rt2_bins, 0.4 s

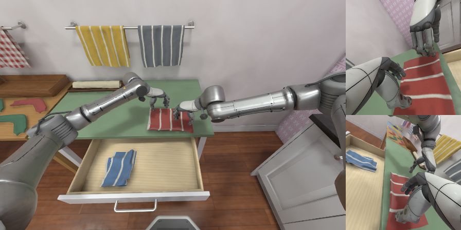R 601 -55 901, 3 5 -100, 48 88 6, 58, tips 13 14 134, 25 88 135, 7 88 136, -12 89 132. L 707 75 901, 2 -4 -100, -48 88 -4, 58, tips 13 -14 134, 25 -88 135, 6 -88 136, -12 -89 131. Base. Head 0 46. Camera 137 0 1426, 69 0 -72, 0 -100 0

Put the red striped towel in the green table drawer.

0 142 150 120 122 131 178 100 128 127 128 128 130 128 128 129 128 128 129 128 144 109 120 132 131 80 101 128 129 128 128 127 128 128 127 128 128 126 128 128 128 128 128 128
